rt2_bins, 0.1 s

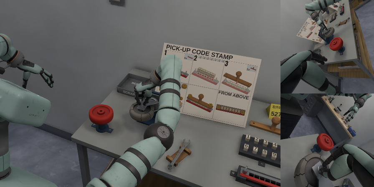R 640 -165 991, 0 2 -100, -29 96 2, 0, tips 13 29 104, 14 47 105, 6 37 55. L 480 201 1056, -1 0 -100, -64 76 0, 81, tips 13 10 103, 18 -89 104, 3 -90 105. Base. Camera -156 -493 1682, 74 31 -60, 41 -91 3

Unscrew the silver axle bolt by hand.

0 128 128 129 129 128 130 255 128 128 128 128 128 128 128 128 128 128 128 128 128 128 128 0 128 128 128 128 128 128 128 128 128 128 128 128
